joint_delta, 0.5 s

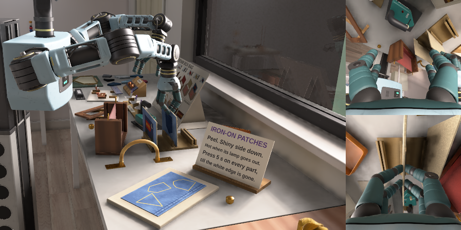R joints 108 -4 -112 68 -66 75 49, 489 78 140, 5 1 -100, -95 -30 -5, 0, tips 19 -5 130, 19 8 130, -19 7 131, -19 -6 130. L joints 131 68 -121 102 -50 95 -2, 401 275 242, -24 -35 -91, 82 -57 0, 104, tips 19 60 131, 19 -60 131, -19 -60 131, -19 60 131. Torso joints 657. Base. Camera 454 -1376 603, 3 95 -32, 100 -2 3

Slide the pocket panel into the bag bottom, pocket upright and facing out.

R537506530492522546492500t500529479i500459464m500459463r500540464 L500500500499500500500501t500500500i500500500m500500500r500500500
